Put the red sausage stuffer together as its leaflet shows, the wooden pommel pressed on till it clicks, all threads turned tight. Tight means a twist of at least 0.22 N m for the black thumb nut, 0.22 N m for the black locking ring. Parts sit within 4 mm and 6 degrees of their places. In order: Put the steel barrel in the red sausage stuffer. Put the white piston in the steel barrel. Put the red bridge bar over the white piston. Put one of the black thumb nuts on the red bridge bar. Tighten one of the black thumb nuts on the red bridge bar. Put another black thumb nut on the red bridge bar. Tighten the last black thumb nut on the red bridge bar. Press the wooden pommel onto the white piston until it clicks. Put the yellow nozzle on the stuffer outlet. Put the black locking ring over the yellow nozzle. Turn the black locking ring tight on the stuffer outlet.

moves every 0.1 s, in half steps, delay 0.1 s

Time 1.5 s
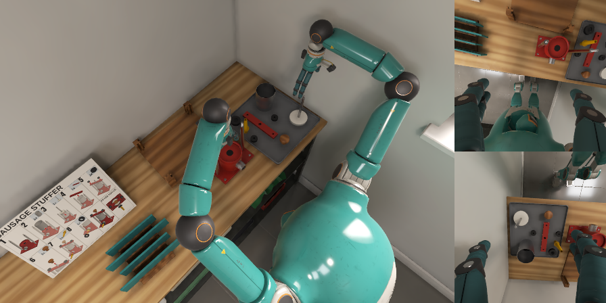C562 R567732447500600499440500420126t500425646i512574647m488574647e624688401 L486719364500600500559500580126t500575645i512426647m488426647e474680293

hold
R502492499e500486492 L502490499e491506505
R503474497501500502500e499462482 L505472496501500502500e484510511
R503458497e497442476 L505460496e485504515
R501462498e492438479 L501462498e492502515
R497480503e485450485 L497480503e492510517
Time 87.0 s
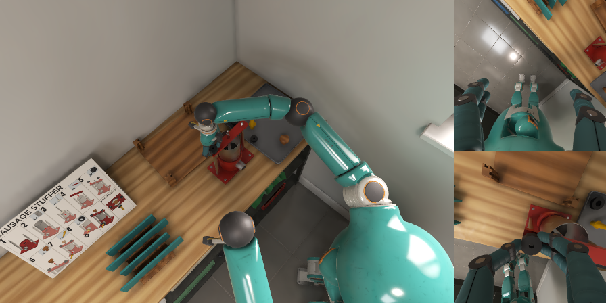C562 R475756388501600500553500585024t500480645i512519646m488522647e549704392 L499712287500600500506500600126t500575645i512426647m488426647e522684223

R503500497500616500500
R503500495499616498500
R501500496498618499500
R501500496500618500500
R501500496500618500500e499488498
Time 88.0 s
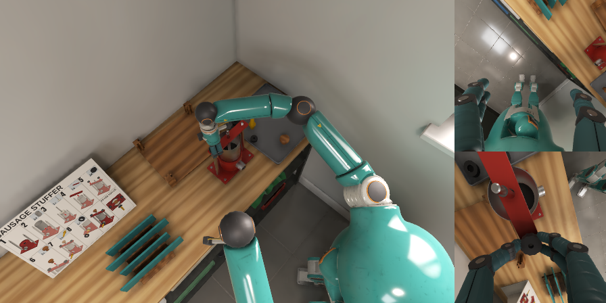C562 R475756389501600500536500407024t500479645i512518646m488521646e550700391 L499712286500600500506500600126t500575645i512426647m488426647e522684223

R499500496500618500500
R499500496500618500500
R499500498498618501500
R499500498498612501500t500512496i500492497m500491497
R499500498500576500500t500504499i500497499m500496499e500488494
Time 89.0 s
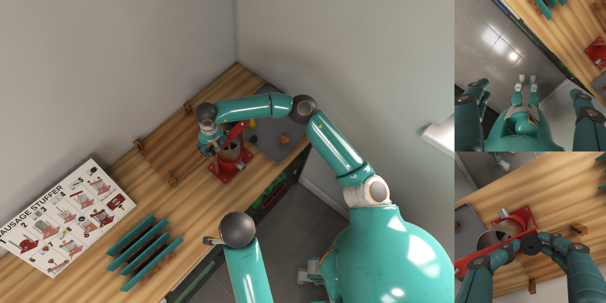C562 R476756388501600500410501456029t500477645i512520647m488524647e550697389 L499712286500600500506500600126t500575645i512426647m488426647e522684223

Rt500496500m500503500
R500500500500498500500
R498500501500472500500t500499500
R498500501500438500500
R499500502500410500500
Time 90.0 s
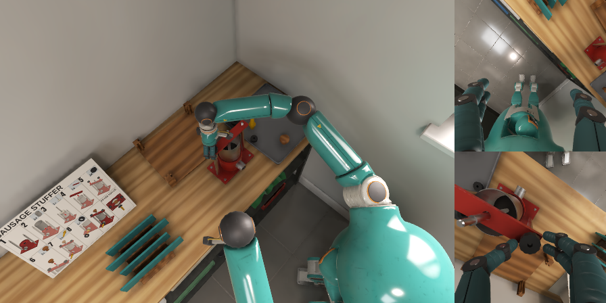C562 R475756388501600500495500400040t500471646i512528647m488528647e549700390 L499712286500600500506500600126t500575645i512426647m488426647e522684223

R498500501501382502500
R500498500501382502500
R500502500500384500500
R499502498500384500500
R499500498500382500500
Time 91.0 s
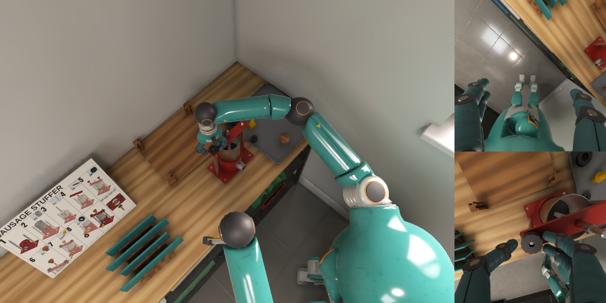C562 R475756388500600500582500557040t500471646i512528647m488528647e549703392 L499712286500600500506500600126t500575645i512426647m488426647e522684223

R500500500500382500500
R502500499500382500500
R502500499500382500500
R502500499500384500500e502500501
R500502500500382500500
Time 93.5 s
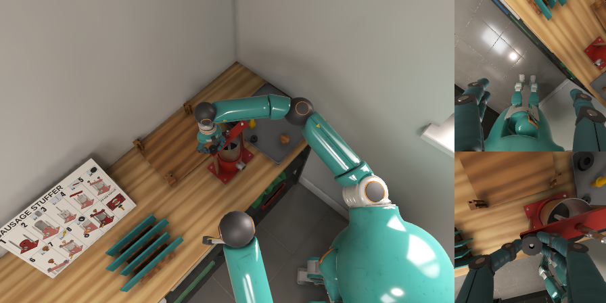C562 R474756389501600500591499542022t500481644i512518646m488522647e549703391 L499712287500600500506500600126t500575645i512426647m488426647e522684223

R503498495498616501500
R501498496498614501500
R500498494500614500500e501488498
R500498494500614500500 Le497504503
R498500494498614501500
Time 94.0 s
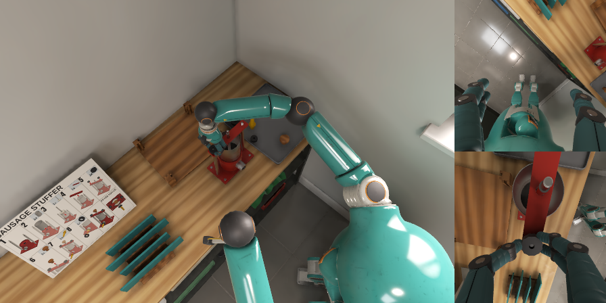C562 R475756389501600500579500439022t500481644i512518646m488522647e549701391 L499712287500600500506500600126t500575645i512426647m488426647e523683223

R498498494498614501500
R498498494500616500500e498490494
R496498495500616500500
R496498495500614500500
R495498495498592501500
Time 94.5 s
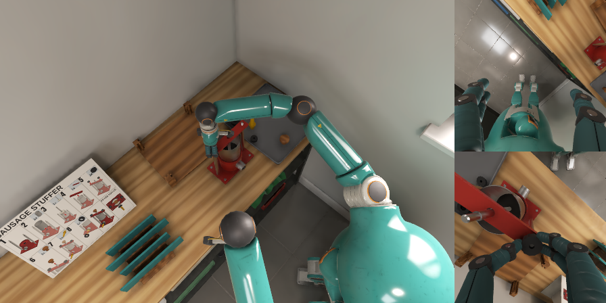C562 R476756389501600500484500401022t500481644i512518646m488522647e550699391 L500712286500600500506500600126t500575645i512426647m488426647e522684223

R495498497499564502500e498488494
R495498497501536502500
hold
hold
hold
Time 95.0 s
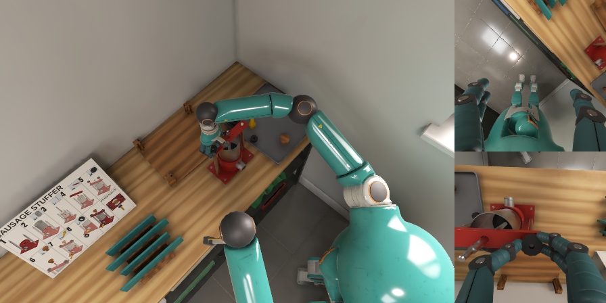C562 R476756389501600500438501421022t500480644i512518646m488522647e550698390 L500712286500600500506500600126t500575645i512426647m488426647e522684223

Rt500518493i500487495m500483494
Rt500503499i500498499m500497499
Rt500499500i500501500m500501500
Rt500498500i500503500m500503500
Rt500498500i500504500m500504500
Rt500496500i500508500m500506500
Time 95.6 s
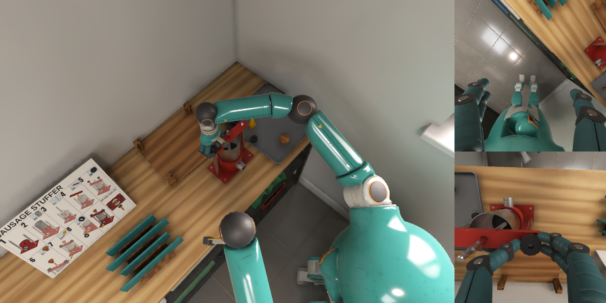C562 R476756388501600500438500422029t500476645i512520646m488523647e550698390 L499712286500600500506500600126t500575645i512426647m488426647e522684223

R498500501t500495500i500508500m500504500
Rt500495500
Rt500497500i500503500
Rt500499500
Rt500498500i500502500m500502500
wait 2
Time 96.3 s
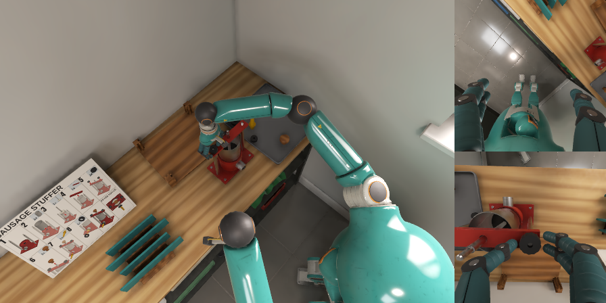C562 R475756388501600500437500422043t500469645i512529646m488529647e550698390 L499712286500600500506500600126t500575645i512426647m488426647e522684223

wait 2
R500488500
R500474500
R503452503500498500500
R509438510500494500500m500499500
R524438525501484502500t500505499i500496500m500495499
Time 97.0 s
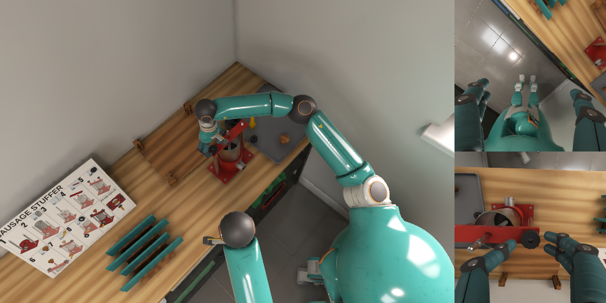C562 R475750389501600500438500422044t500469645i512530646m488530647e550696389 L499712286500600500506500600126t500575645i512426647m488426647e522684223

R539450541499474502500t500501500i500499500m500499500
R556468559499462502500t500507499i500495499m500494499
R568484572499452502500t500499500i500501500m500501500
R574494579499448502500
R574498579501448504500t500497501i500502501
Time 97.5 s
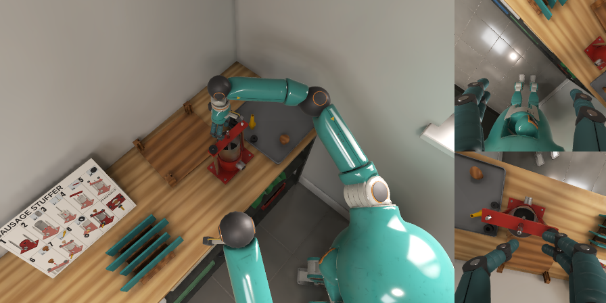C562 R487739401498600498463498407036t500473645i512527646m488526646e562694396 L499712286500600500506500600126t500575645i512426647m488426647e522684223

R569506574501448504500
R563514568499448502500
R556528559499446502500
R550540552499446504500
R542552544501446504500
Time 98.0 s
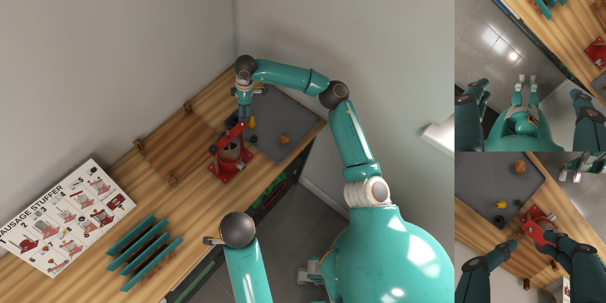C562 R506742421496600496512496401041t500470646i512529647m488528646e579700405 L499712286500600500506500600126t500575645i512426647m488426647e522684223

R534564538501448504500
R525578530499448504500
R521590521499446502500
R515600515499446502500
R510606512499448504500
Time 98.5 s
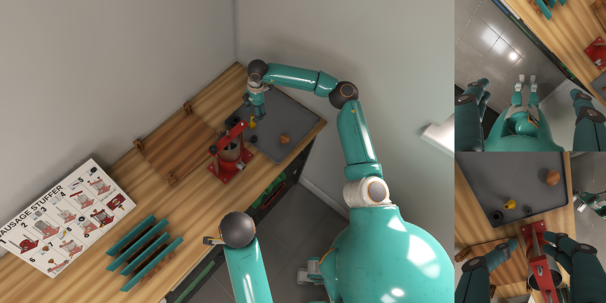C562 R515761430495600492559497419041t500470646i512529647m488528646e587706409 L499712286500600500506500600126t500575645i512426647m488426647e522684223

R507608510500448506500
R507606509499448504500
R508596508499452504500e477508498
R507582509501458504500
R504556505501470504500
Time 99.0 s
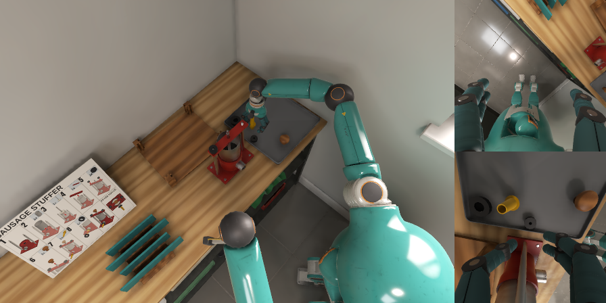C562 R517790433496599489590498456041t500470646i512529647m488528646e584710410 L499712286500600500506500600126t500575645i512426647m488426647e522684223

R505536503501482502500
R501516502
R500504500500498500500
hold
hold
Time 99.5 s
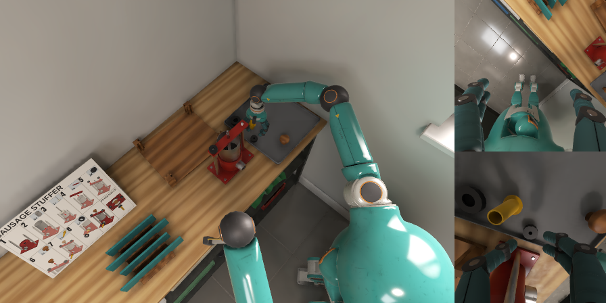C562 R518799434496599488596500471041t500470646i512529647m488528646e581711409 L499712286500600500506500600126t500575645i512426647m488426647e522684223

R500506500500506500500
R498516499500512500500
R497530497500516500500
R497542497500518500500
R497544497500512500500
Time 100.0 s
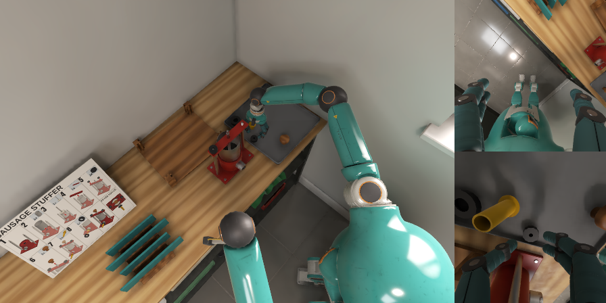C562 R517804433495599489592500462041t500470646i512529647m488528646e580712409 L499712286500600500506500600126t500575645i512426647m488426647e522684223

R496540495500506500500
R499530496
R499518498
R500508500
hold
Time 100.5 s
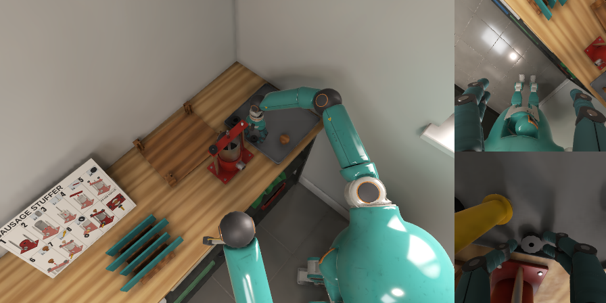C562 R517812432495599489591500458041t500470646i512529647m488528646e576715409 L499712286500600500506500600126t500575645i512426647m488426647e522684223

hold
Rt500504500i500496500m500496500
Rt500505500i500495500
Rt500505500i500495500m500496500
Rt500505500i500495500m500496500
Rt500505500i500495500m500496500
Rt500505500i500495500m500496500
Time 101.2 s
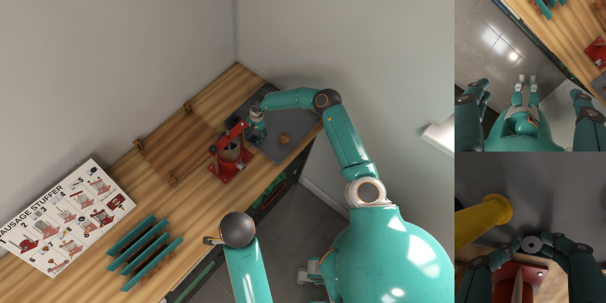C562 R517812432495599489591500458031t500476646i512524647m488524646e576715409 L499712286500600500506500600126t500575645i512426647m488426647e522684223

Rt500500499i500498500m500496500
Rt500508497i500494498m500495499
Rt500516494i500488496m500490497
Rt500520493i500486495m500488496
Rt500518493m500487495
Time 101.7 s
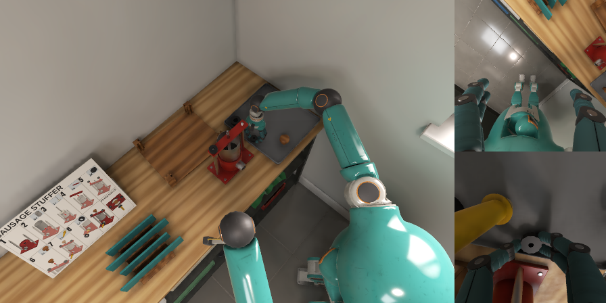C562 R517812432495599489591500458025t500479645i512521647m488521647e576715409 L499712286500600500506500600126t500575645i512426647m488426647e522684223

R500494500t500518493i500485495m500485495
R500484500i500484495
R500470500t500518493
R500460500
R500454500t500519492i500484494m500484494
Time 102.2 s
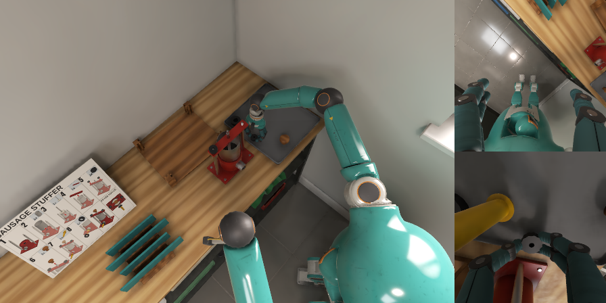C562 R517809432495599489591500458024t500480645i512520647m488521646e578714409 L499712286500600500506500600126t500575645i512426647m488426647e522684223

R500454500
R500466500t500520492i500483494
R500480500
R500492500
hold
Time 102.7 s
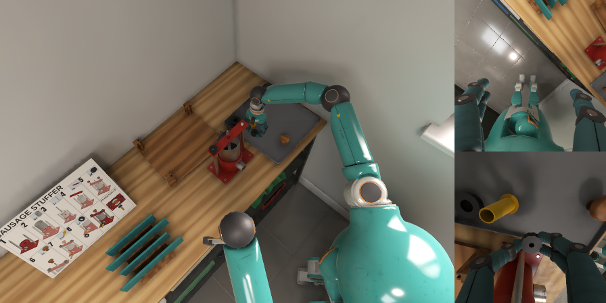C562 R517799432495599489591500458023t500480645i512520646m488521646e582711410 L499712286500600500506500600126t500575645i512426647m488426647e522684223

hold
R500490500
R500478500
R500460500
R500444500
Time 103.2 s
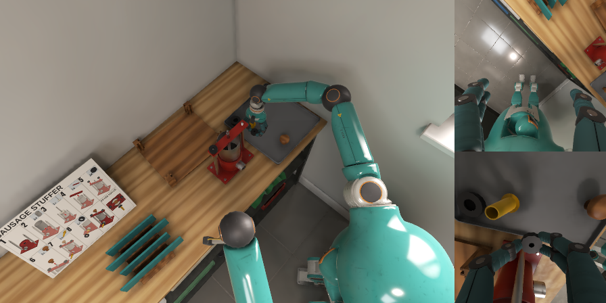C562 R517796432495599489591500458023t500480645i512520646m488521646e583711410 L499712286500600500506500600126t500575645i512426647m488426647e522684223

R500438500
R500440500
R500454500
R500472500
R501488502
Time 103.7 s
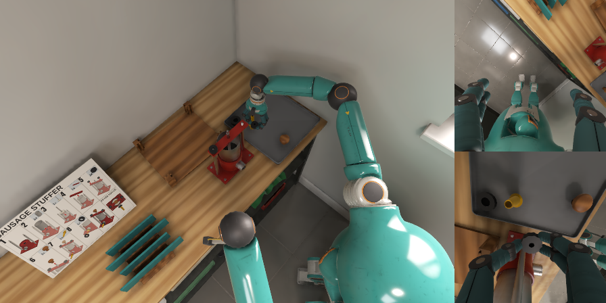C562 R517781432495599489591500458023t500480645i512520646m488521646e587709410 L499712286500600500506500600126t500575645i512426647m488426647e522684223

hold
hold
hold
B503501497
B514506486
B528512472
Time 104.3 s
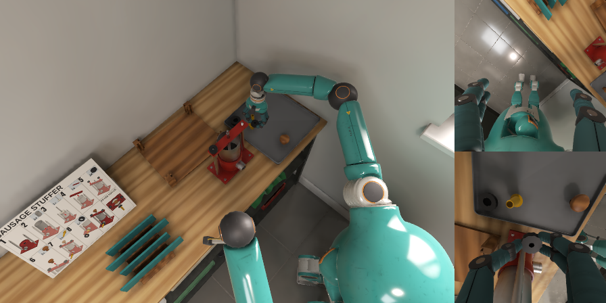C562 R517779433495599489591500458023t500480645i512520646m488521646e587709410 L499712287500600500506500600126t500575645i512426647m488426647e521684223

B541516460
B549519453
B552520450
B550519451
B542516458
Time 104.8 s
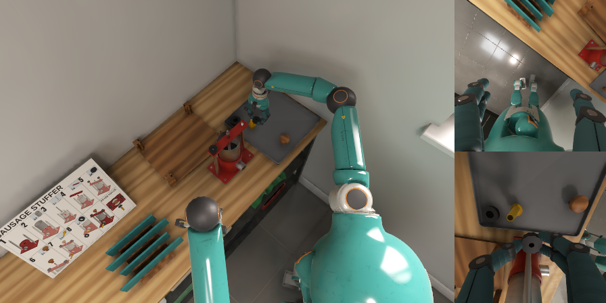C562 R519780438493599490583500445023t500480645i512520646m488521646e586709405 L479712296500600500521500598126t500575645i512426647m488426647e492684230

B531512469
B516506484
B506503493
B508507489
R504498499 B518515477
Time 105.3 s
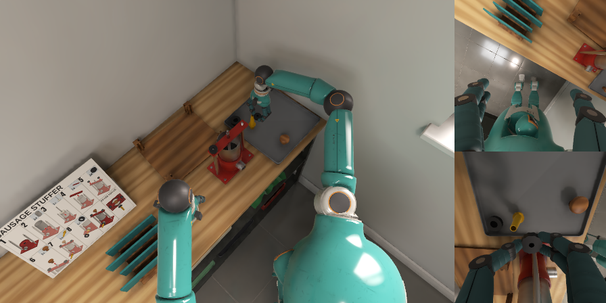C562 R521780442493599490577500437023t500480645i512520646m488521646e584709402 L467712305501600500530500595126t500575645i512426647m488426647e474684238

B529522465
B537527458
B541529454
B541529453
B537526457
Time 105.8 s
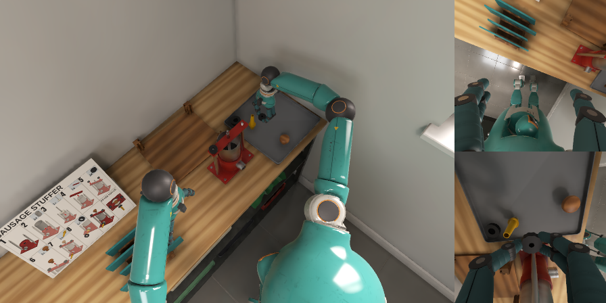C562 R526779441491599492568500427023t500480645i512520646m488521646e583709393 L455712312500600500543500590126t500575645i512426647m488426647e452684245

B530522464
B521516475
B511508487
hold
hold
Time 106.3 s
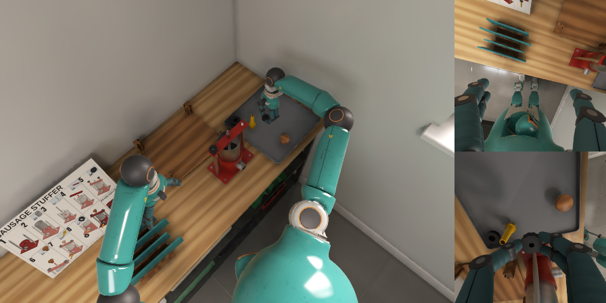C562 R529779440490599493559500419023t500480645i512520646m488521646e581709386 L443712320501600500553500585126t500575645i512426647m488426647e433684254

hold
hold
hold
hold
hold
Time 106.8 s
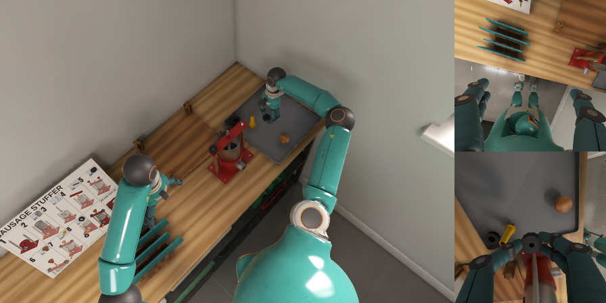C562 R530780440490599493559500419023t500480645i512520646m488521646e581709386 L444712320500600500553500585126t500575645i512426647m488426647e434684254

hold
hold
R498496499500490500500
R497488497500476500500
R495478495500458500500
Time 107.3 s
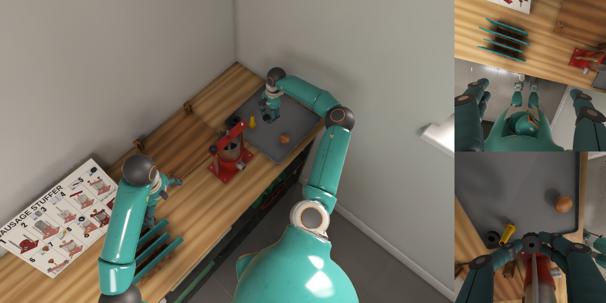C562 R530779440490599492562500421023t500480645i512520646m488521646e581708386 L444712320500600500553500585126t500575645i512426647m488426647e434684254

R490470493500438500500
R485464490502424499500
R484460488502416499500
R487458489500412500500m500483494
R487456489500412500500
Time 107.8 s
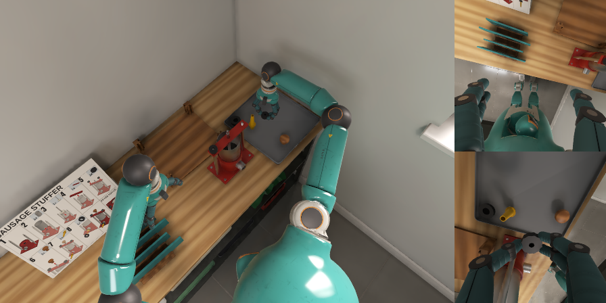C562 R527771437496599489595500470023t500480645i512520646m488521646e578707387 L444712320500600500553500585126t500575645i512426647m488426647e434684254

R484458488500412500500
R484458486500412500500
R484462486500412500500e489488497
R483464484501412502500e491486498
R480468481502412501500e494490500
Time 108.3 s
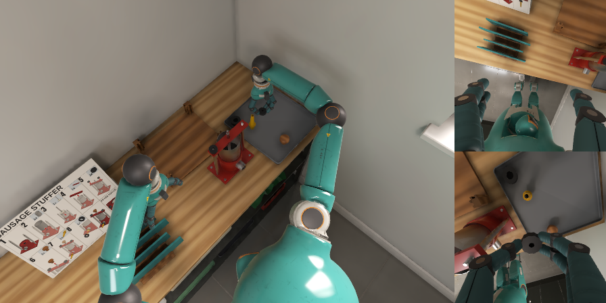C562 R523759434505599490586501551023t500480645i512520646m488521646e574705388 L444712320500600500553500585126t500575645i512426647m488426647e434684254

R478472479502412499500e494494500
R475476478500412500500e492494500
R473478477500412500500e494494500
R470482473500412500500e497492497
R469486471500414500500
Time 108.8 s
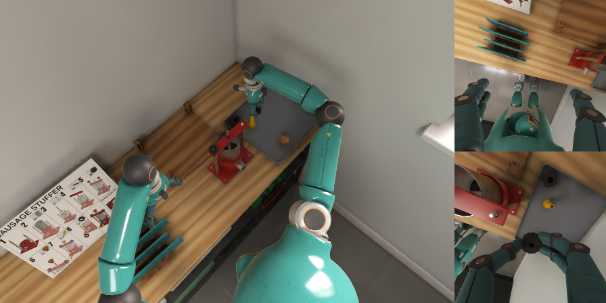C562 R517752428510599497520501598023t500480645i512520646m488521646e572703387 L444712320500600500553500585126t500575645i512426647m488426647e434684254

R470488473500420500500
R473492477500430500500
R481496485501450502500
R489498491501470502500
R496498495500486500500
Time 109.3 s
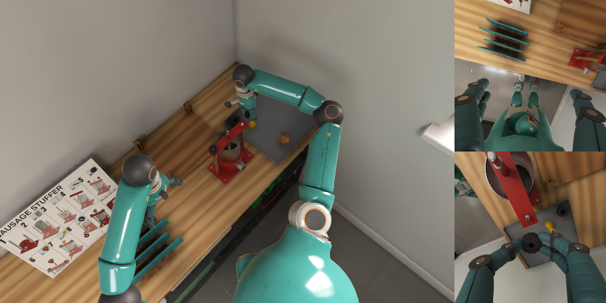C562 R510749422509599505453500588023t500480645i512520646m488521646e571702387 L444712320500600500553500585126t500575645i512426647m488426647e434684254

hold
R500500500
hold
hold
R492502494
R480506487499500502500
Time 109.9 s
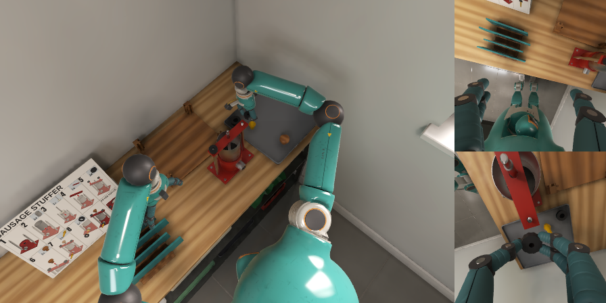C562 R509749421509600505448500585023t500480645i512520646m488521646e571702387 L444712320500600500553500585126t500575645i512426647m488426647e434684254

R472510483497500503500
R472514481t500519492i500483493m500483493
R480518487
R493520496
R500522500
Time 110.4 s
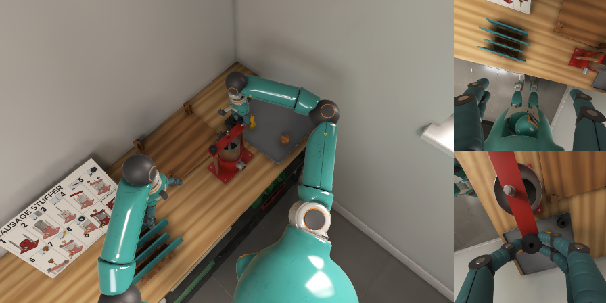C562 R503752417507600504448501585023t500480645i512520646m488520646e568702388 L444712320500600500553500585126t500575645i512426647m488426647e434684254

R502520499
hold
R500506500498500501500
hold
hold
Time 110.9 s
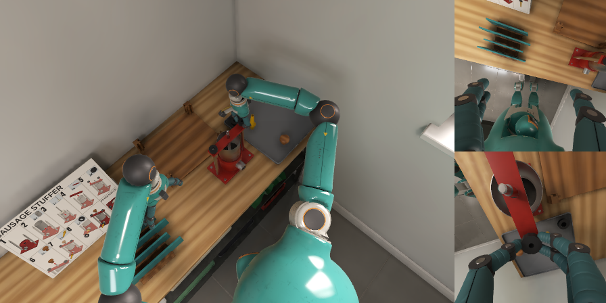C562 R503755418507600503448501585023t500480645i512519646m488520645e568703388 L444712320500600500553500585126t500575645i512426647m488426647e434684254

R500506500500530500500
R500506500500564500500
R500506500500588500500e490494501
R500506500498602499500
R500506500498608499500
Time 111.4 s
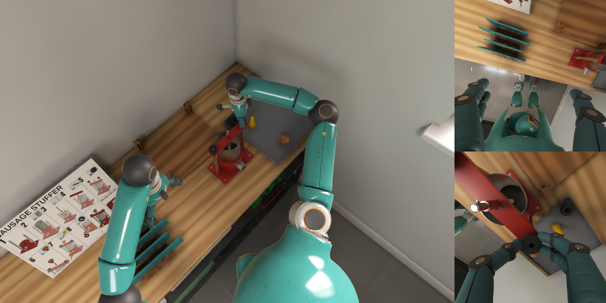C562 R503755418508600500496500600023t500480645i512520646m488520645e567702388 L444712320500600500553500585126t500575645i512426647m488426647e434684254

R500506500499602498500t500515495i500488496m500487496
R500506500500568500500t500505499i500496499m500496499
Rt500499500i500501500m500501500
R501504498500482500500t500498500i500502500m500502500
R501504498501448502500t500497500i500502500m500503500
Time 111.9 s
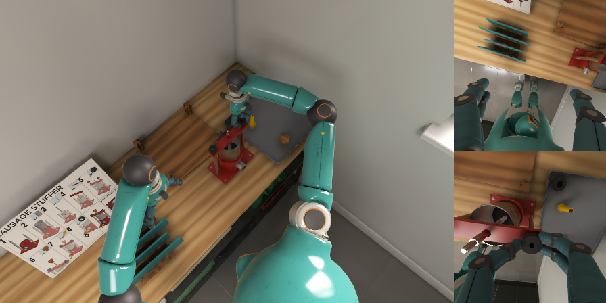C562 R503755418506600496551500586026t500479645i512522646m488522646e566702388 L444712320500600500553500585126t500575645i512426647m488426647e434684254

R501502498501424504500t500496500i500503500m500503500
R502500499502412506500t500492500i500506500m500507500e513498496
R502498499500406506500m500506501
R502498499497406505500t500504500i500496500m500497501
R502498501497406505500t500504500i500496500m500497500
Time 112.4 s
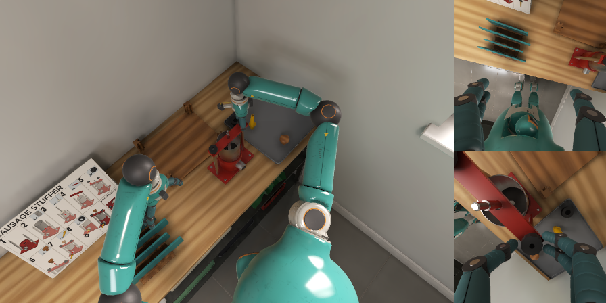C562 R503755417503600500477501597040t500471645i512528646m488529646e569703388 L444712320500600500553500585126t500575645i512426647m488426647e434684254

R502500501497410505500t500504500m500495500
R500500500499442504500t500504500i500496500m500495500
R500500500501474502500t500504500i500496500
R500500500500492500500t500502500m500496500
Rt500499500i500499500m500495500
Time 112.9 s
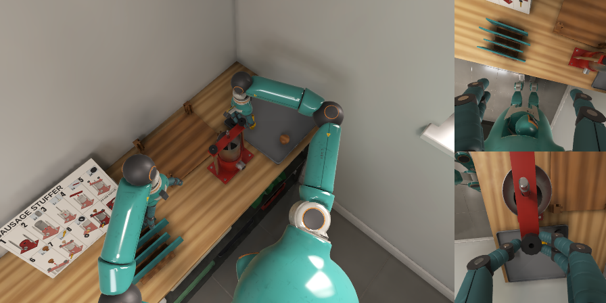C562 R503755417500600500430500571028t500477646i512521646m488522647e571704388 L444712320500600500553500585126t500575645i512426647m488426647e434684254

Rt500508498i500495499m500495499
Rt500516494i500489496m500490496
R500502500500506500500t500517493m500490496
R500502500500534500500t500514495i500491497m500491497
R498502501500566500500e499494498
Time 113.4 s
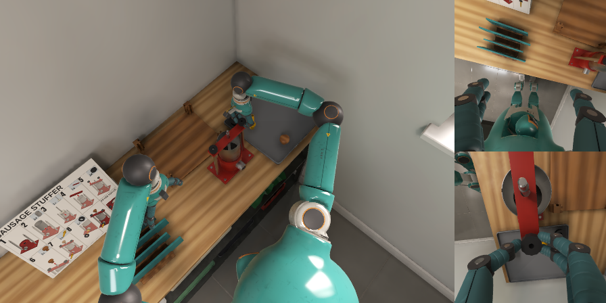C562 R503755417500600499433501575025t500479645i512520646m488521646e571704388 L444712320500600500553500585126t500575645i512426647m488426647e434684254

R498502501500590500500t500512496i500492498
R500502500500606500500
R500504500498612499500t500511497i500493498m500491498
R500502500498614499500i500492498
R500502500500614500500t500513496i500491497m500489497
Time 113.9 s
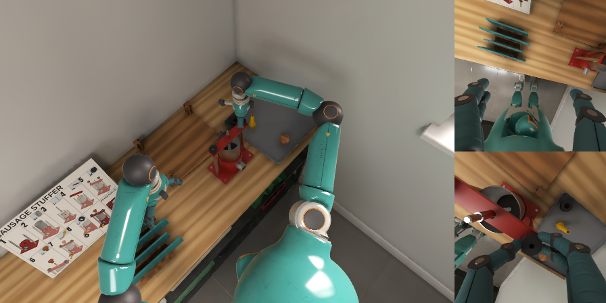C562 R503755418500600499519501598025t500479645i512520646m488521646e571703388 L444712320500600500553500585126t500575645i512426647m488426647e434684254

R500504500500614500500t500514495i500489497m500488496e499494498
R500504500498616501500t500515495m500487496
R500502500498616501500
R500502500498614499500
R499504498498614499500
